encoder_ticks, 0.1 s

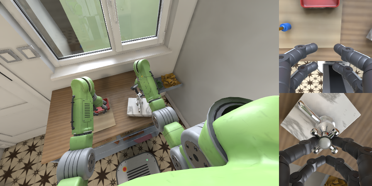R joints -1 -4 71 44 123 144 98, 537 -186 171, 0 0 -100, 90 44 0, 19, tips 18 -18 147, 18 16 146, -18 5 146, -18 -6 145. L joints -11 -23 89 47 120 148 -139, 475 124 191, 0 0 -100, 0 -100 0, 26, tips 18 21 147, 18 -21 147, -18 -21 147, -18 21 147. Torso joints 763. Base. Camera 103 -24 801, 56 -19 -81, -32 -95 0
2031,2004,2851,2551,3448,3686,3168,19,18,-18,147,18,16,146,-18,5,146,-18,-6,145,1928,1788,3057,2582,3415,3728,463,26,18,21,147,18,-21,147,-18,-21,147,-18,21,147,763,0,0,2048

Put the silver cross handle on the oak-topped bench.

2031,2004,2851,2550,3448,3687,3167,4,18,-7,142,18,-1,140,-18,-8,139,-18,8,139,1928,1788,3057,2582,3415,3728,463,26,18,21,147,18,-21,147,-18,-21,147,-18,21,147,763,0,0,2048
